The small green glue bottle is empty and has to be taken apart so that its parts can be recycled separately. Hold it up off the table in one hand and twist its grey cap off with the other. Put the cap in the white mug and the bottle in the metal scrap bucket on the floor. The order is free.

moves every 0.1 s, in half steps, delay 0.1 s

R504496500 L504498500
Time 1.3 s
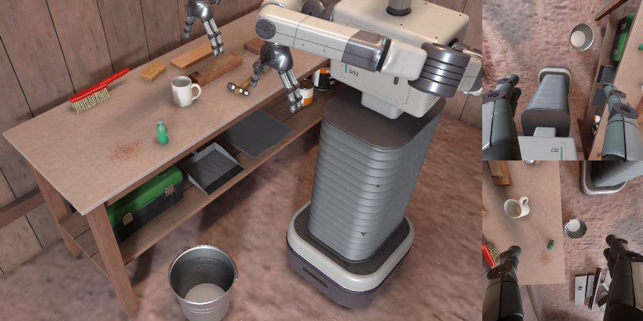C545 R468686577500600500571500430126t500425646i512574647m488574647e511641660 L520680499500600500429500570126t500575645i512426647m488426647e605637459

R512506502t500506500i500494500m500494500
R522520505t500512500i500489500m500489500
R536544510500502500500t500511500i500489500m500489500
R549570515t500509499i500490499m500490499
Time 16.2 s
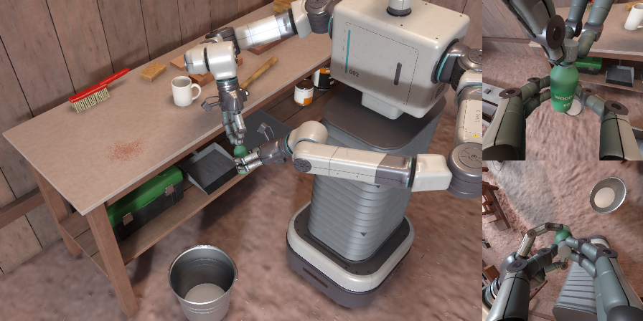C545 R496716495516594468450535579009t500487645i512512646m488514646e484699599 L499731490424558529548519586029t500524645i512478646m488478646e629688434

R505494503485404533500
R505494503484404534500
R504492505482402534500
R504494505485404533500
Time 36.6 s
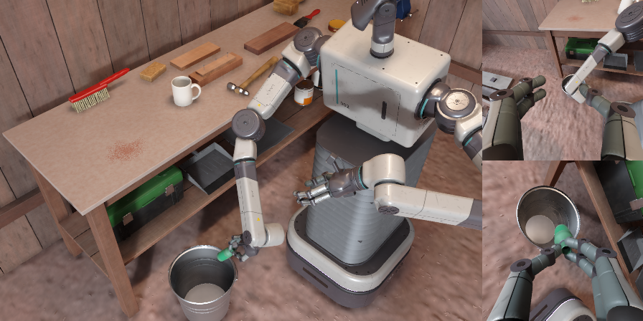C545 R491860499446579529476453585001t500492644i512511646m488510646e505751552 L541731458424558530548518586051t500535646i512466646m488466647e676716426

R499538502e477550492 L501538503e489560487
R501542503e477552492 L501540503e489562487
R499538502e476550494 L501538503e487560486
R501536503e476550494 L501538503e487562486
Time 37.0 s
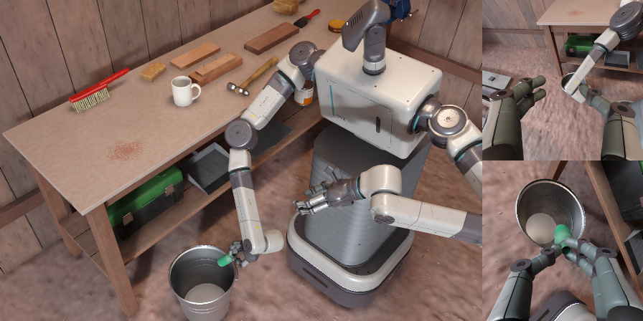C545 R490870499446579529476453585001t500492644i512511646m488510646e499761552 L541740458424558530548518586051t500535646i512466646m488466647e674729424

R500534500e474550493 L500536504e485562485
R500534500e474550493 L500534504e485562485
R500536500e474552493 L500534504e483562484
R497534501e473552495 L501532503e483564484
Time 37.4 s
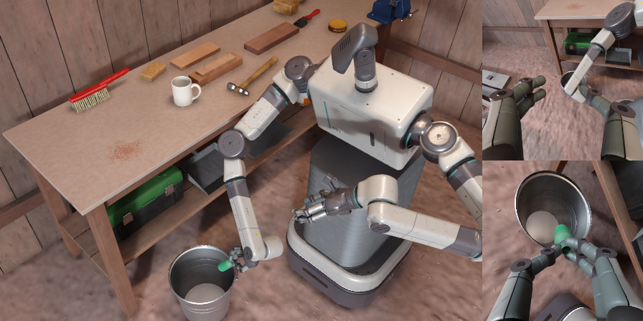C545 R491878499446579529476453585001t500492644i512511646m488510646e492772551 L541749458424558530548518586051t500535646i512466646m488466647e673742421

R497532501t500525486m500478488e473552495 L503532504e482566486
R500528500e472550492 L502528505e481566485
R498518499e469546495 L502520505e475566482
R496508498499500502500e476532494 L501508503499500502500e478552486
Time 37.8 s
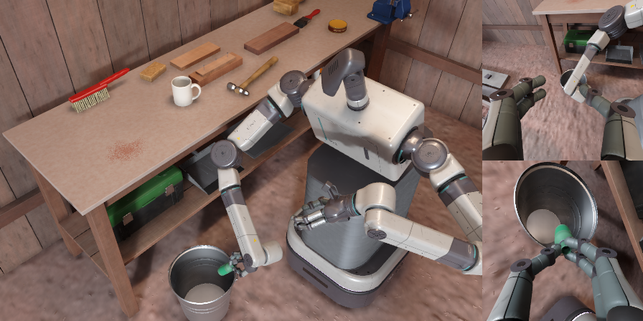C545 R490886499446579529476453585001t500492645i512511646m488509646e486783550 L541757458424558530548518586051t500535646i512466646m488466647e670755418

R496498498 L502498505e485530494
L503492506e493510501
hold
R503504504
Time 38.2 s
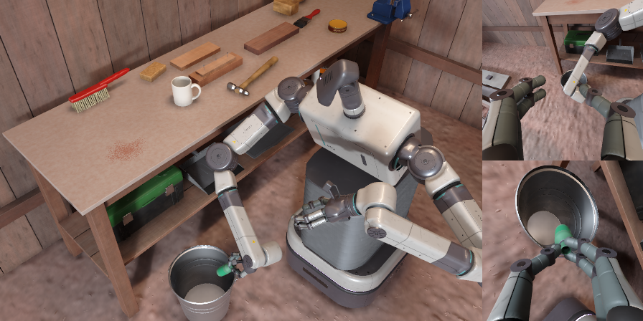C545 R490885498446579528477454585001t500492645i512511646m488509646e482786550 L542756459424557530548519586051t500535646i512466646m488466647e667762416

R501504503500500500500
R499502502
R492512507499500497500
R480526512497500496500
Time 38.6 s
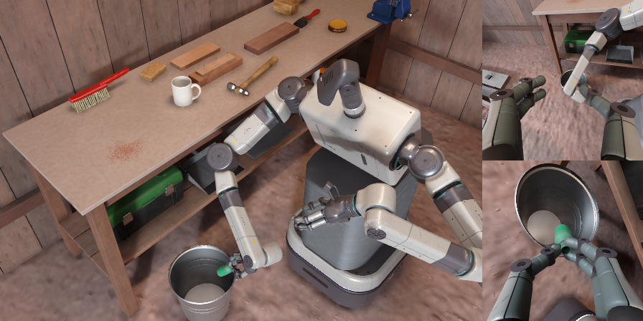C545 R489886499446579528477454585001t500492645i512511646m488509646e482786550 L541757458424558530548519586051t500535646i512466646m488466647e667762416

R465548520497500494500
R452568526496498491500
R443576531494498490500
R445576532494498490500
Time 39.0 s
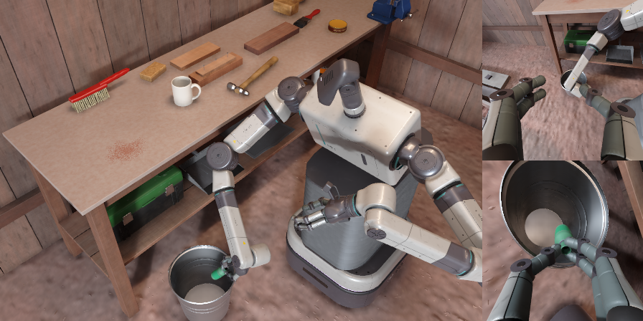C545 R481898503450582526474457586001t500492645i512511646m488509646e482789554 L541757458424558530548519586051t500535646i512466646m488466647e667762416

R442576532494498490500
R444576529495498488500
R444574529495500488500
R446574528494498490500
